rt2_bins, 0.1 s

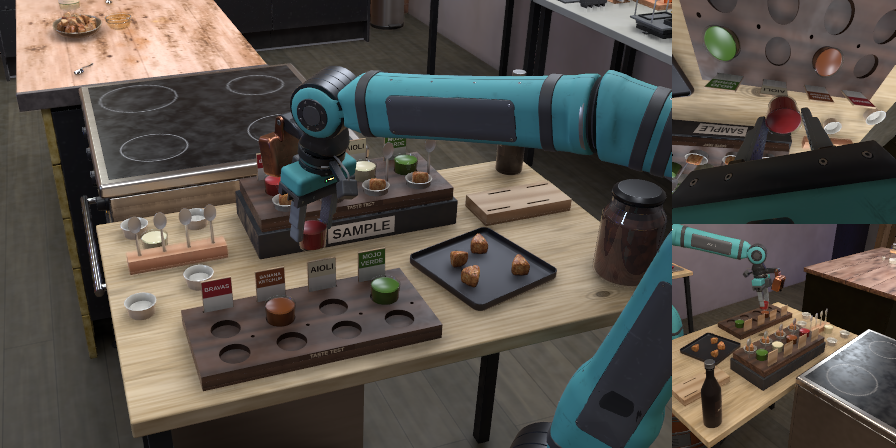R 416 227 954, 20 5 -98, -28 96 -1, 47. Camera -599 651 1587, 79 -36 -50, -42 -91 0

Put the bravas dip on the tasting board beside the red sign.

0 123 146 126 128 128 127 152
